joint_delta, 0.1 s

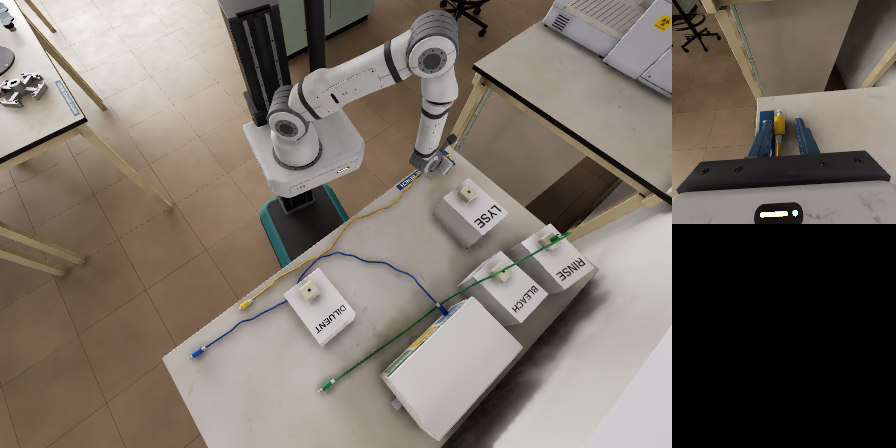R joints -55 50 124 130 46 5, 259 502 16, -15 76 -64, 98 20 1, 32. Torso joints 523. Base. Camera 689 -173 927, -38 19 -91, 45 89 0

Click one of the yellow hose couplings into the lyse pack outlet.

R500499500499499501468
